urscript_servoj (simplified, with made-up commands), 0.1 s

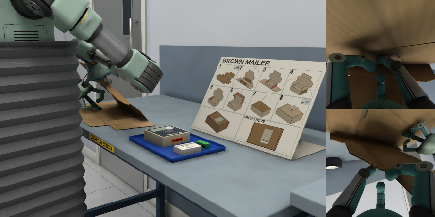R joints 50 15 -83 134 47 -123 64, 419 53 964, 71 35 -61, 6 84 54, 10, tips 0 0 146, 16 9 108, -17 10 108. L joints 25 54 -47 101 82 -49 -64, 493 241 812, 43 -50 -75, 36 86 -37, 12, tips 0 -4 144, 16 -9 108, -16 -10 108. Torso joints 423. Base. Camera -382 -1072 1125, 69 70 -20, 71 -70 0
right: servoj([0.8663, 0.2667, -1.4411, 2.3402, 0.8284, -2.1408, 1.1227])
right: rq_move(238)
right: set_thumb([0.000, 0.000, 0.146])
right: set_index([0.016, 0.009, 0.108])
right: set_middle([-0.017, 0.010, 0.108])
left: servoj([0.4350, 0.9389, -0.8169, 1.7570, 1.4293, -0.8586, -1.1212])
left: rq_move(234)
left: set_thumb([0.000, -0.004, 0.144])
left: set_index([0.016, -0.009, 0.108])
left: set_middle([-0.016, -0.010, 0.108])
set_torso([0.423])
set_base([0.000, 0.000, 0.0000])

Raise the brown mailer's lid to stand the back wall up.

right: servoj([0.9809, 0.3696, -1.3497, 2.2792, 0.9037, -1.8754, 0.9869])
right: rq_move(237)
right: set_thumb([0.000, 0.000, 0.147])
right: set_index([0.017, 0.010, 0.110])
right: set_middle([-0.017, 0.009, 0.108])
left: servoj([0.4292, 0.9163, -0.8340, 1.7145, 1.4206, -0.8676, -1.1401])
left: rq_move(196)
left: set_thumb([0.000, 0.036, 0.157])
set_base([0.000, 0.000, 0.0003])
